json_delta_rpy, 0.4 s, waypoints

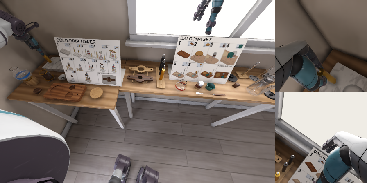R 781 -77 383, -1 1 -100, 94 34 0, 119, tips 21 -14 152, 30 130 154, 6 130 155. L 560 964 130, -2 -1 -100, -23 -97 1, 7, tips 22 -38 153, 24 -76 155, 9 -55 79. Base. Camera 219 26 556, 52 19 -83, 35 -94 0

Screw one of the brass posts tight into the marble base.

{"right": {"position": {"x": 0.1, "y": -0.7, "z": -0.1}, "thumb": {"thumb_x": -0.1, "thumb_y": 0.1, "thumb_z": 0.0}, "index": {"index_x": 0.1, "index_y": 0.0, "index_z": 0.0}, "middle": {"middle_x": -0.1, "middle_y": 0.0, "middle_z": 0.0}}, "left": {"position": {"x": 2.4, "y": 0.7, "z": 2.2}, "rotation": {"roll": 0.0, "pitch": -0.9, "yaw": -37.0}, "grip": 0.00, "thumb": {"thumb_x": 0.5, "thumb_y": -13.9, "thumb_z": -4.0}, "index": {"index_x": 2.0, "index_y": 11.9, "index_z": -4.0}, "middle": {"middle_x": 0.0, "middle_y": -1.3, "middle_z": -0.5}}}
